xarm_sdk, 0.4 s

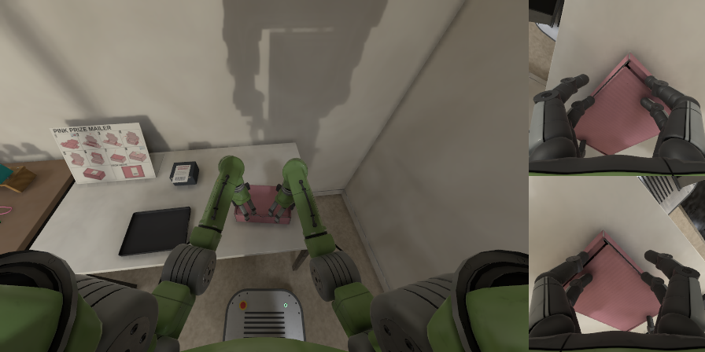R 456 -77 102, -8 10 -99, -70 70 13, 78, tips 19 -47 147, 18 47 147, -18 46 147, -18 -47 146. L 469 90 101, -9 -9 -99, 79 60 -13, 79, tips 19 47 147, 18 -48 147, -18 -43 147, -18 46 146. Base. Head 0 52. Camera 108 0 799, 61 0 -79, 0 -100 0
right.set_servo_cartesian([456.5, -76.7, 101.8, 172.4, 0.7, -134.9])
right.set_gripper_position(528)
right.move_thumb(18.8, -47.1, 147.1)
right.move_index(18.4, 47.2, 146.7)
right.move_middle(-18.4, 45.9, 146.9)
right.move_ring(-18.4, -47.4, 146.4)
left.set_servo_cartesian([469.1, 89.7, 101.0, -172.7, 0.8, 127.1])
left.set_gripper_position(531)
left.move_thumb(18.5, 47.2, 146.6)
left.move_index(18.4, -47.6, 146.6)
left.move_middle(-18.4, -42.7, 146.8)
left.move_ring(-18.4, 46.2, 146.2)
base.move(0.0, 0.0, 0.0)
head.move(0.0, 52.0)

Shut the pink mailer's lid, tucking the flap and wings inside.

right.set_servo_cartesian([455.8, -78.4, 97.3, 166.4, -8.1, -132.6])
right.set_gripper_position(524)
right.move_thumb(18.3, -46.6, 147.2)
right.move_middle(-18.4, 47.5, 146.9)
right.move_ring(-18.4, -46.3, 146.5)
left.set_servo_cartesian([468.7, 90.5, 96.3, -166.4, -8.4, 125.0])
left.set_gripper_position(528)
left.move_thumb(18.3, 47.5, 146.6)
left.move_index(18.4, -47.3, 146.6)
left.move_middle(-18.4, -46.2, 146.8)
left.move_ring(-18.4, 44.1, 146.9)
base.move(-0.2, 0.0, 0.0)
